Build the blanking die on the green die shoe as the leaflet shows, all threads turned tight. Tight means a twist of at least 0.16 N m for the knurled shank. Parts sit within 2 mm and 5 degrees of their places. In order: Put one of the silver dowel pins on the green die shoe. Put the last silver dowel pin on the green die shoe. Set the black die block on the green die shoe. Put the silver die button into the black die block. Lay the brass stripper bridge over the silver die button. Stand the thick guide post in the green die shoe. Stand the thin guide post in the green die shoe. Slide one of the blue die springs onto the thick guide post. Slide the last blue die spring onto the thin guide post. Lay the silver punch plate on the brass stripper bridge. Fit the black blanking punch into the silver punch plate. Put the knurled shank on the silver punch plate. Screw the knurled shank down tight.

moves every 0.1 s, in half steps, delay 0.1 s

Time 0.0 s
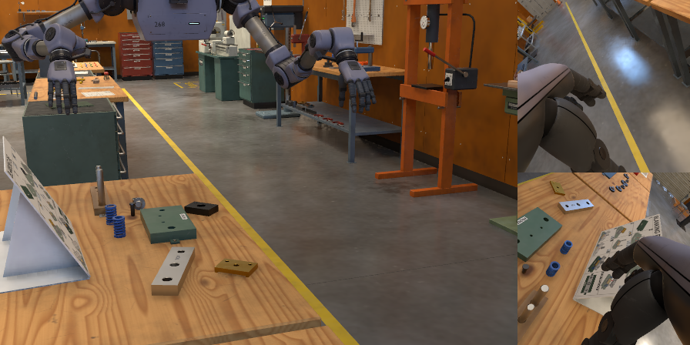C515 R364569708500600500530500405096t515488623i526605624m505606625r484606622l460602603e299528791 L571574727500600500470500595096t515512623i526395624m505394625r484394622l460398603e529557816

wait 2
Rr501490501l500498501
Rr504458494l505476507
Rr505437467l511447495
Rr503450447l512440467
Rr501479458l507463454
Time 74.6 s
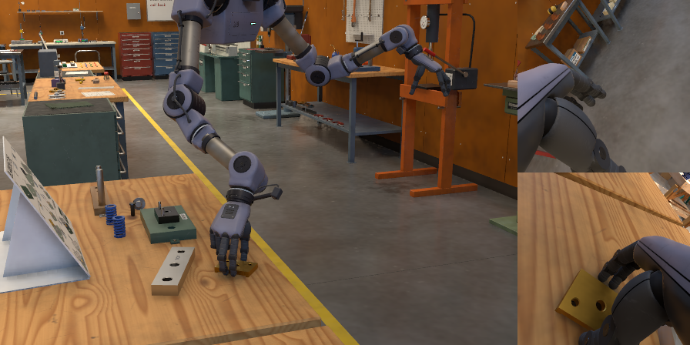C515 R489643585500600500464500407063t515508624i524586625m505586625r489540566l473538560e452564670 L651574804500600500409500541096t515512623i526395624m505394625r484394622l460398603e557557832

Rm500495500
Rt500504500i499495500m500495500
Rt500504500i500499500m500495500
Rt500504500m500501500
Rt500511499i500494500m500495499r500500499l500500499
Rt501523496i499488499m500489497r500500497l500500497
Rt503532492i499482497m500483495
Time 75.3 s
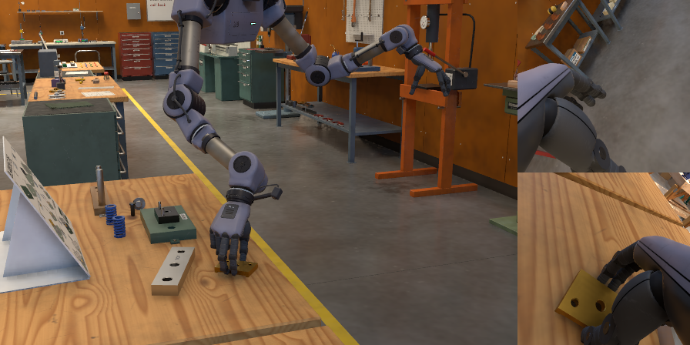C515 R489643585500600500464500407052t515514624i524581625m505581625r489540566l473538559e452564670 L651574804500600500409500541096t515512623i526395624m505394625r484394622l460398603e557557832

Rr500500497l500500497
R500494500t503533492i498481497m500482496r500500497l500500498
R500484500r500500497l500500498
R499472497r500500497l500500498
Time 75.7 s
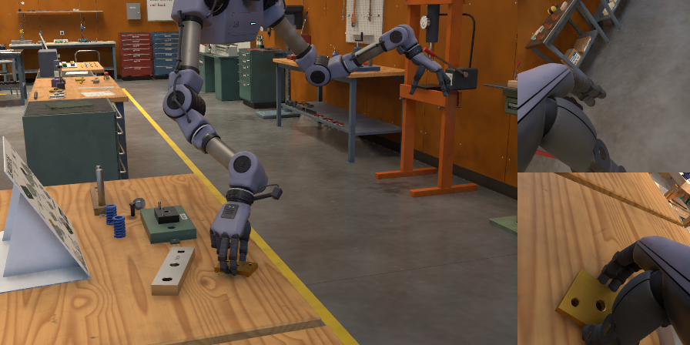C515 R489642585500600500464500407050t515514624i523579625m505579625r489540562l473538556e451564670 L651574804500600500409500541096t515512623i526395624m505394625r484394622l460398603e557557832

R500462496
R501468498t503534491r500501497l500501498
R500482500
hold
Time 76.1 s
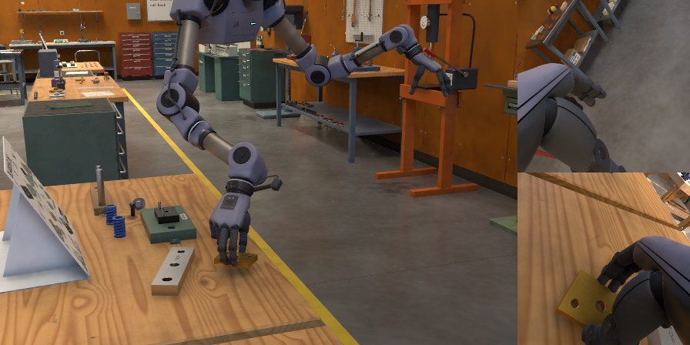C515 R489636585500600500464500407050t515514625i523579625m505579625r488541558l473538553e447563669 L651574804500600500409500541096t515512623i526395624m505394625r484394622l460398603e557557832

Rr500501499l500501498
hold
R511490497502496501500
R529476494505486503500r500501499l500501499
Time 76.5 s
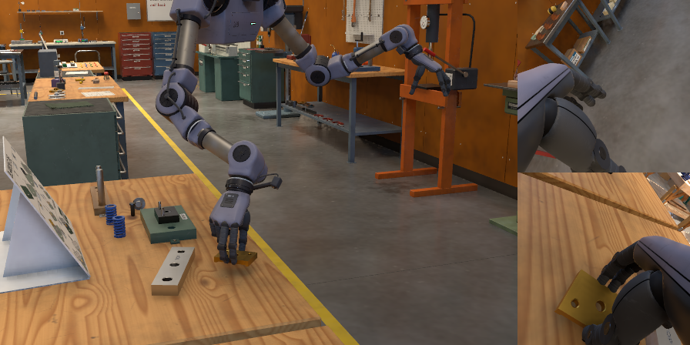C515 R490635585499600501466501406050t514514625i523579625m505579625r488542557l472539551e447563669 L651574804500600500409500541096t515512623i526395624m505394625r484394622l460398603e557557832

R552458491509474505500
R571444491511464504500
R585432498515452507500
R593426504518442509500
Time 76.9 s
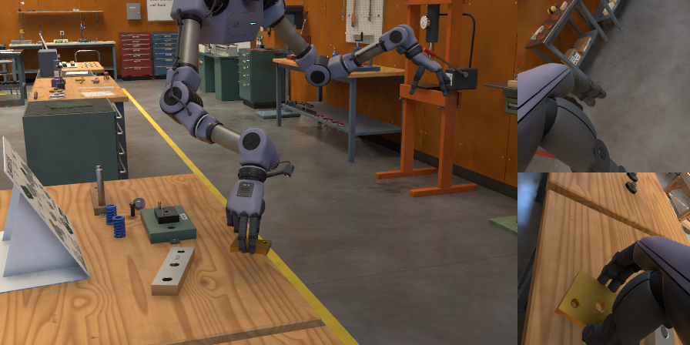C515 R502626584495600508488507401050t514514625i523579625m505579625r488543556l472540550e452561665 L651574804500600500409500541096t515512623i526395624m505394625r484394622l460398603e557557832

R591430512517438510500
R586436519517436510500
R580444529518434509500
R573450534516432508500
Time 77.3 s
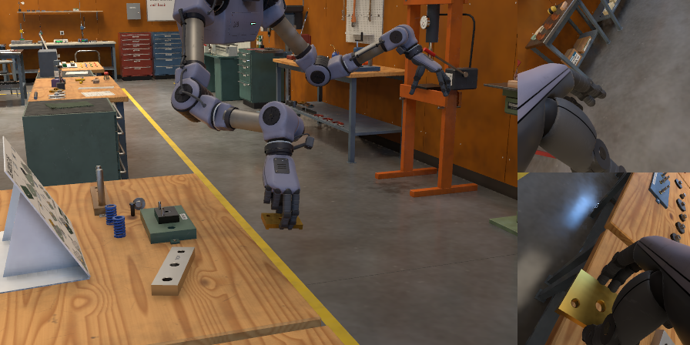C515 R519613589482597515531520407050t514515624i523579625m505579625r488543556l472540550e461559662 L651574804500600500409500541096t515512623i526395624m505394625r484394622l460398603e557557832

R566458537515432507500
R563466542513434505500
R563470547512432503500t505533491
R556476550513434501500
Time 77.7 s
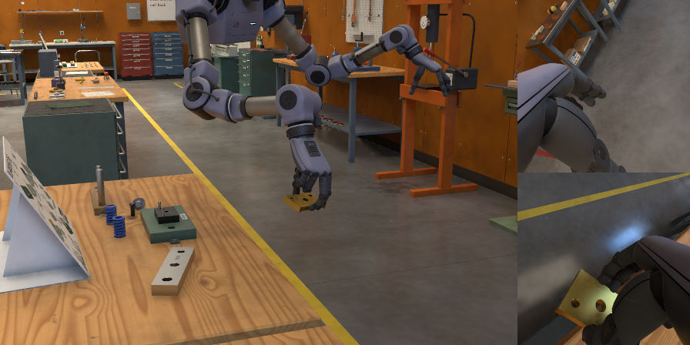C515 R532606597472595512569529434050t515515624i523579625m505579625r488543556l472540550e468558661 L651574804500600500409500541096t515512623i526395624m505394625r484394622l460398603e557557832

R554480553512432500500
R553484555510434499500
R552488557509434496500
R554490562511434493500
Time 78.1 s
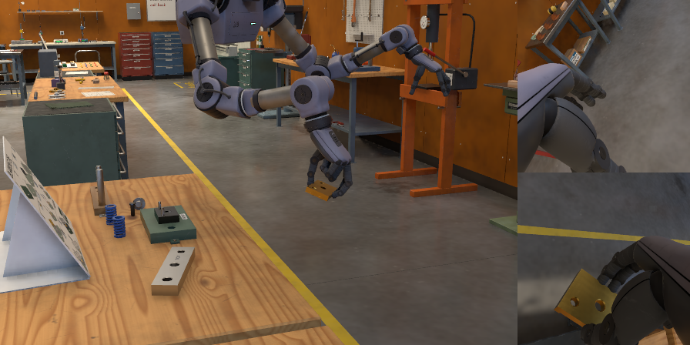C515 R544603610468595503593532482050t516515624i523580626m505579625r488543556l472540550e475558663 L651574804500600500409500541096t515512623i526395624m505394625r484394622l460398603e557557832

R553494564510434492500
R552496569511434490500t502533491
R550500572510434487500
R549500574509436485500
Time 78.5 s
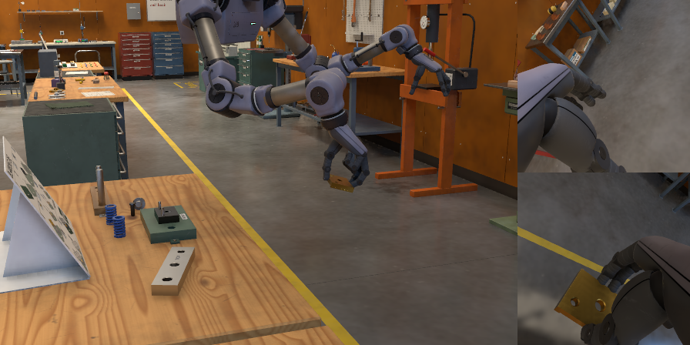C515 R554602623475597497594525523050t516515624i523580626m505579625r488543556l472540550e483559667 L651574804500600500409500541096t515512623i526395624m505394625r484394622l460398603e557557832

R549500578510436483500
R549500578511438481500
R545500573510444480500
R538502569509452482500
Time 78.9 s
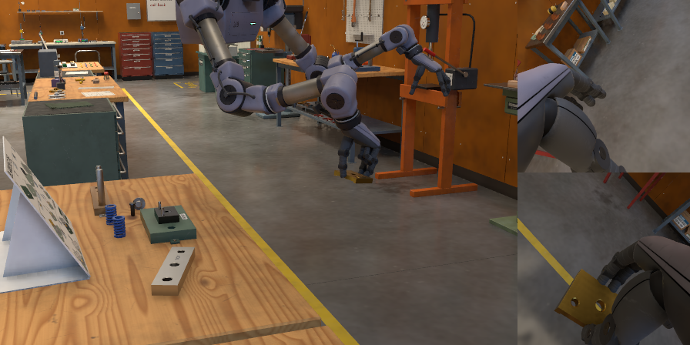C515 R564603639489599496577511563050t515515624i523580626m505579625r488543556l472540550e490559672 L651574804500600500409500541096t515512623i526395624m505394625r484394622l460398603e557557832

R531500561508460484500
R526500550508468486500
R517498534506478490500
R507498516
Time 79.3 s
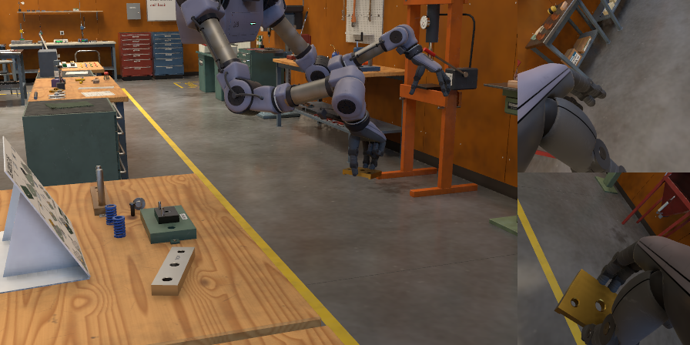C515 R569604649500600499560501580050t515515624i523580626m505579625r488543556l472540550e494560676 L651574804500600500409500541096t515512623i526395624m505394625r484394622l460398603e557557832

hold
R501498498500500500500
hold
hold
B498501497
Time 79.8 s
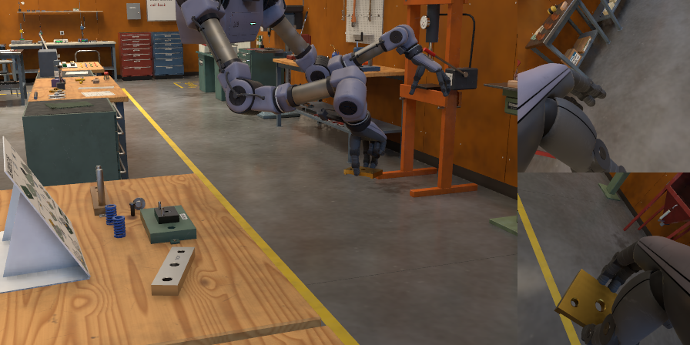C515 R570604650501600499559500581050t515515624i523579626m505579625r488543556l472540550e494560676 L651574804500600500409500541096t515512623i526395624m505394625r484394622l460398603e557557832

B491501488
B482502475
B473502461
R496500500 B464504449
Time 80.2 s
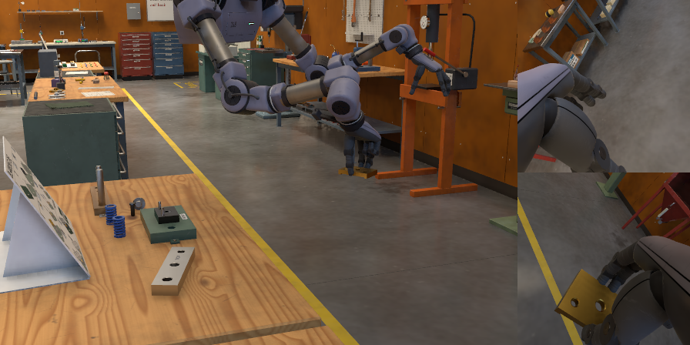C515 R560603648500600499563500578050t515515624i523580626m505579625r488543556l472540550e482560678 L649574798500600500411500545096t515512623i526395624m505394625r484394622l460398603e555557830

B457505438
B452506430
B449506425
B446507423
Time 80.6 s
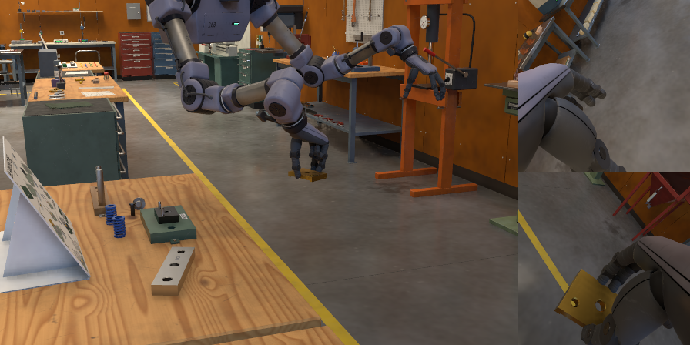C515 R521604644500600499576500565050t515515624i523579626m505579625r488543556l472540550e449560688 L636574776500600500421500561096t515512623i526395624m505394625r484394622l460398603e550557823

B444508419
B446507423
B448507425
B453506432
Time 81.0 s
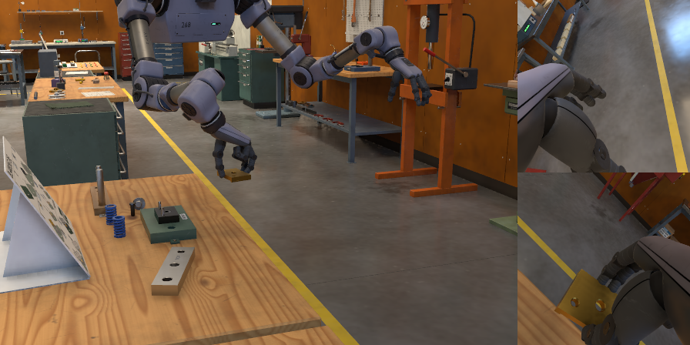C515 R474604649501600499589500546050t515515624i523579626m505579625r488543556l472540550e413560708 L615574752500600500436500577096t515512623i526395624m505394625r484394622l460398603e541557817

B460505441
B467503451
B476502464
B485501478
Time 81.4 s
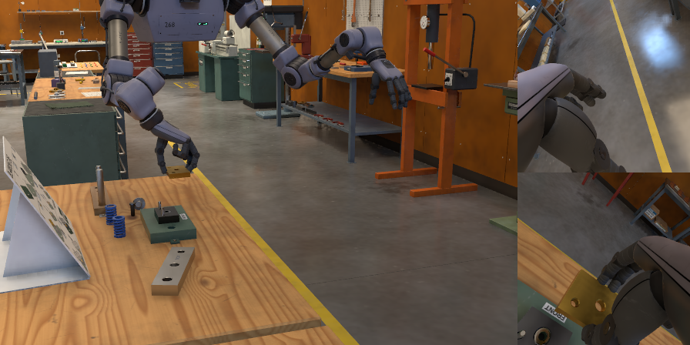C515 R440604659500600499595500531050t515515624i523579626m505579625r488543556l472540550e392560725 L596574738500600500449500586096t515512623i526395624m505394625r484394622l460398603e535557814

hold
hold
hold
hold
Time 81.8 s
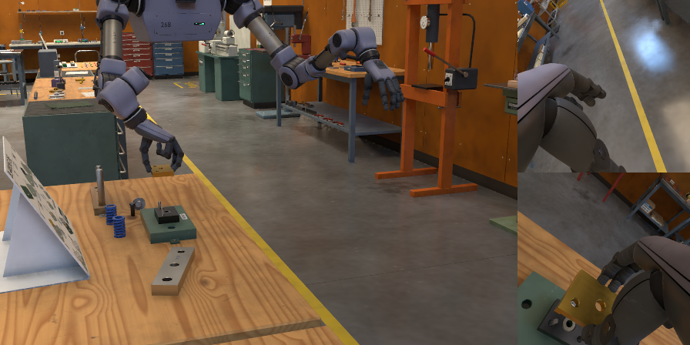C515 R436604661500600499596500529050t515515624i523579626m505579625r488543556l472540550e391560727 L594574736500600500452500588096t515512623i526395624m505394625r484394622l460398603e535557814

hold
R501514498
R504532498
R507548497
